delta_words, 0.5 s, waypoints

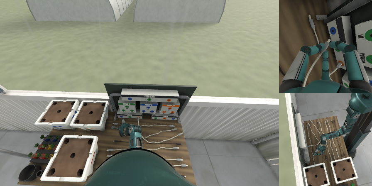R -132 799 365, -23 66 71, 74 -36 57, 17, tips 0 -11 153, 19 11 152, -16 9 153. Base. Camera 1652, 0 74 67, 100 0 0

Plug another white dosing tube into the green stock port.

R right 30 up 2 away 7 cw 20 tipright 1 close 15t500514493i500500500m516490492 B500500500
